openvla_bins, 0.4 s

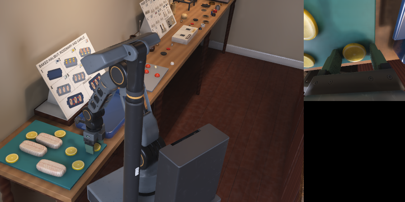R -256 200 1608, -6 82 56, 42 -49 76, 68. Base. Camera 1993, 6 -82 -56

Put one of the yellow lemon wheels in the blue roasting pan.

128 128 128 128 128 128 122 128 128 128
